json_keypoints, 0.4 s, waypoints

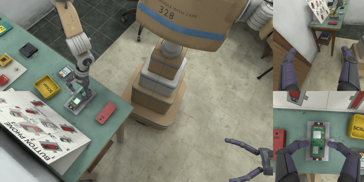R 500 -315 60, 42 -9 -90, -19 -98 0, 46, tips 0 -32 130, 0 31 130. L 520 388 212, 30 -84 -45, -95 -26 -15, 126, tips 0 75 146, 0 -74 147. Base. Camera 741 45 951, -40 -11 -91, -41 91 7
{"right": {"points": [449.1, -305.2, 168.1, 506.3, -282.8, 59.8, 493.4, -347.9, 59.9], "thumb": [0.0, -32.0, 130.0], "index": [0.0, 31.0, 130.5]}, "left": {"points": [484.0, 488.6, 266.5, 450.6, 368.7, 201.5, 589.9, 407.3, 222.9], "thumb": [0.0, 74.6, 146.0], "index": [0.0, -74.1, 146.5]}, "base": [0.0, 0.0, 0.000]}

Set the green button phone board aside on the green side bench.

{"right": {"points": [448.7, -304.8, 157.2, 506.2, -281.7, 49.1, 493.1, -347.8, 49.0], "thumb": [0.0, -32.4, 129.9], "index": [0.0, 31.8, 130.6]}, "left": {"points": [483.9, 488.9, 266.6, 450.5, 368.9, 201.5, 589.8, 407.5, 223.0]}, "base": [0.3, -0.3, -0.001]}
